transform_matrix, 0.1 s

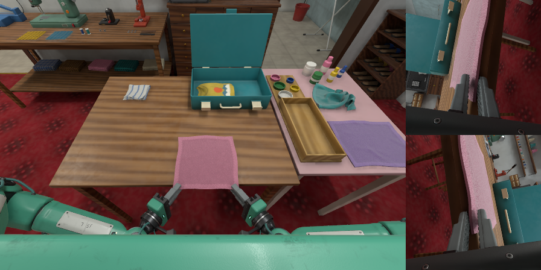R 369 -118 2, 83 53 -17, 20 -1 98, 13. L 371 94 4, 84 -51 -19, -22 0 -98, 13. Base. Head 0 52. Camera 128 0 635, 62 0 -79, 0 -100 0
right matrix: -0.518 0.204 0.831 0.369 0.848 -0.008 0.531 -0.118 0.115 0.979 -0.169 0.002; gripper: 0.013
left matrix: -0.500 -0.220 0.838 0.371 -0.859 0.001 -0.512 0.094 0.112 -0.976 -0.189 0.004; gripper: 0.013
base: 0.000 0.000 0.000
head: 0.001 0.901

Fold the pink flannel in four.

right matrix: -0.518 0.204 0.831 0.369 0.848 -0.008 0.531 -0.119 0.115 0.979 -0.169 0.003; gripper: 0.008
left gripper: 0.008
